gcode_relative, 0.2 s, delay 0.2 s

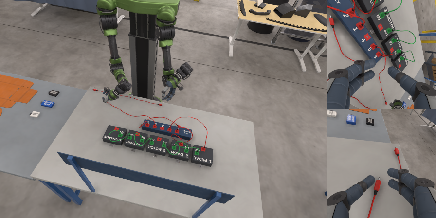R 488 -143 72, -24 -76 -60, -95 7 30, 23, tips 0 -21 145, 12 19 147, -12 19 147. L 544 341 262, 53 -25 -81, 62 -53 57, 23, tips 0 20 145, 12 -19 146, -12 -20 147. Base. Camera 1399 439 1203, -63 -7 -78, -22 97 8

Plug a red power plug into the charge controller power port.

T1 G91 G1 X0.1 Y-1.1 Z-19.1 A0.0 B0.0 C-1.0 S23.0
T2 G91 G1 X0.0 Y0.0 Z0.0 A0.0 B0.0 C0.0 S22.9
